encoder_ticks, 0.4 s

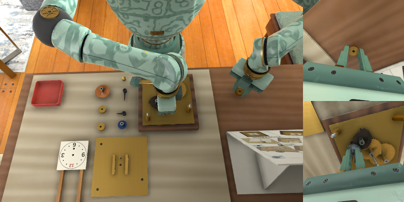R joints 111 7 -101 83 -113 97 135, 532 13 72, 0 0 -100, -100 -1 0, 11. L joints 80 62 -70 120 -140 113 156, 461 280 38, 1 0 -100, 68 73 1, 26. Torso joints 188. Base. Camera 818 -17 706, -44 -2 -90, 2 100 -3
3305,2131,901,2992,759,3150,3579,11,2955,2751,1247,3419,456,3337,3821,26,188,0,0,2048

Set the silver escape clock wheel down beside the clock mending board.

3361,2149,920,3004,789,3195,3549,0,2956,2750,1246,3419,455,3339,3821,0,189,0,0,2048
